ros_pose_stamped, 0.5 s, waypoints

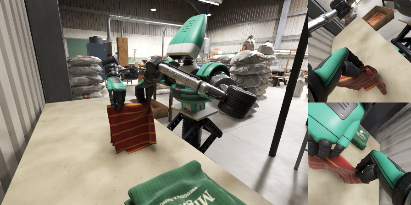R 531 107 1047, 5 3 -100, 0 100 3, 0, tips 15 31 124, 21 46 124, 4 46 125, -12 47 121, -28 88 110. L 389 98 1046, -2 -3 -100, -1 100 -3, 0, tips 14 -36 125, 21 -49 125, 5 -48 126, -12 -47 122, -27 -49 110. Base. Camera 715 754 1268, -46 -84 -29, -88 48 1
right_pose: {position: {x: 0.5312, y: 0.1070, z: 1.0474}, orientation: {x: 0.002, y: 1.000, z: 0.014, w: 0.024}}
right_gripper: {position: 0.0000}
right_thumb: {thumb_x: 0.0148, thumb_y: 0.0312, thumb_z: 0.1236}
right_index: {index_x: 0.0206, index_y: 0.0460, index_z: 0.1241}
right_middle: {middle_x: 0.0041, middle_y: 0.0459, middle_z: 0.1246}
right_ring: {ring_x: -0.0124, ring_y: 0.0465, ring_z: 0.1211}
right_little: {little_x: -0.0281, little_y: 0.0880, little_z: 0.1096}
left_pose: {position: {x: 0.3889, y: 0.0977, z: 1.0464}, orientation: {x: 0.003, y: -1.000, z: 0.014, w: 0.012}}
left_gripper: {position: 0.0000}
left_thumb: {thumb_x: 0.0145, thumb_y: -0.0360, thumb_z: 0.1250}
left_index: {index_x: 0.0211, index_y: -0.0487, index_z: 0.1251}
left_middle: {middle_x: 0.0047, middle_y: -0.0481, middle_z: 0.1259}
left_ring: {ring_x: -0.0124, ring_y: -0.0474, ring_z: 0.1220}
left_little: {little_x: -0.0273, little_y: -0.0489, little_z: 0.1095}
base: {forward: 0.0000, left: 0.0000, turn_left: 0.000}

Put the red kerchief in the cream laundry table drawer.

right_pose: {position: {x: 0.5292, y: 0.0899, z: 1.0788}, orientation: {x: 0.002, y: 0.999, z: 0.014, w: 0.037}}
right_thumb: {thumb_x: 0.0196, thumb_y: 0.0676, thumb_z: 0.1061}
right_index: {index_x: 0.0185, index_y: 0.0268, index_z: 0.1132}
right_middle: {middle_x: 0.0049, middle_y: 0.0355, middle_z: 0.1184}
right_ring: {ring_x: -0.0125, ring_y: 0.0467, ring_z: 0.1211}
right_little: {little_x: -0.0278, little_y: 0.0886, little_z: 0.1098}
left_pose: {position: {x: 0.3869, y: 0.0799, z: 1.0780}, orientation: {x: 0.003, y: -1.000, z: 0.011, w: 0.025}}
left_thumb: {thumb_x: 0.0202, thumb_y: -0.0776, thumb_z: 0.1026}
left_index: {index_x: 0.0183, index_y: -0.0262, index_z: 0.1139}
left_middle: {middle_x: 0.0057, middle_y: -0.0356, middle_z: 0.1187}
left_ring: {ring_x: -0.0124, ring_y: -0.0472, ring_z: 0.1219}
left_little: {little_x: -0.0280, little_y: -0.0495, little_z: 0.1094}
base: {forward: 0.0002, left: 0.0002, turn_left: 0.000}
